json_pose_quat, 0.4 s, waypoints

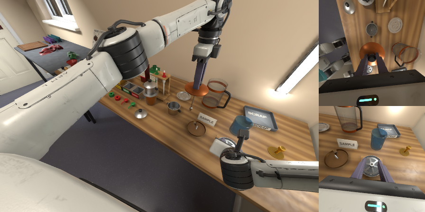R 487 -162 55, 73 -21 -65, -28 -96 0, 46. L 602 35 248, -1 -3 -100, 98 -18 0, 29. Base. Camera 146 30 531, 66 27 -70, 37 -93 0
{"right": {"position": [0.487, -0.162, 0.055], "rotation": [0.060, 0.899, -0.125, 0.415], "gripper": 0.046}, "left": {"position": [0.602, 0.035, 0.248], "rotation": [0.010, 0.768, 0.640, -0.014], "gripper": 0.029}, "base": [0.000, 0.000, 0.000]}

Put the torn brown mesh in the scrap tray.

{"right": {"position": [0.501, -0.084, 0.063], "rotation": [0.009, 0.912, -0.015, 0.409], "gripper": 0.087}, "left": {"gripper": 0.015}}
